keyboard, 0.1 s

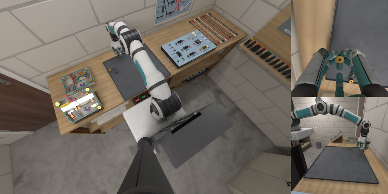R -261 754 770, 0 100 0, -17 0 -99, 20, tips 0 -18 147, 17 -5 147, 10 15 146, -10 15 147, -16 -5 146. Base. Camera 825, 0 93 36, 100 0 0

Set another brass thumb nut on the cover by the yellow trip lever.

> a3 r3 w4 q5 x15
